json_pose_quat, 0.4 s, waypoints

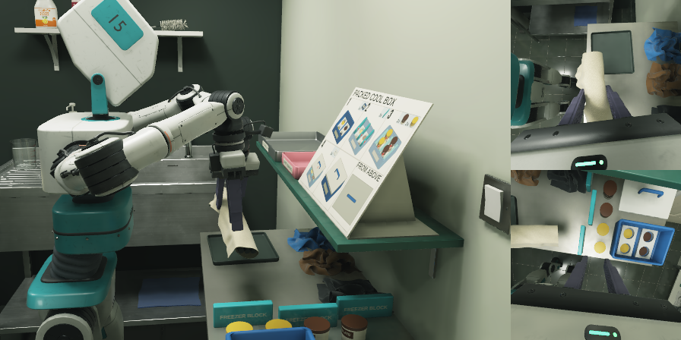R 399 -335 306, 9 0 -100, 0 -100 0, 40. L 416 -14 245, -6 42 -91, 99 14 0, 48. Base. Camera 280 -1344 673, 15 96 -24, 99 -15 1
{"right": {"position": [0.399, -0.335, 0.306], "rotation": [0.000, 0.999, 0.000, 0.043], "gripper": 0.040}, "left": {"position": [0.416, -0.014, 0.245], "rotation": [0.164, -0.639, -0.738, -0.142], "gripper": 0.048}, "base": [0.000, 0.000, 0.000]}

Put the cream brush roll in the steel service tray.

{"right": {"position": [0.399, -0.335, 0.307]}, "left": {"position": [0.418, 0.023, 0.265], "rotation": [0.159, -0.649, -0.729, -0.148], "gripper": 0.041}}
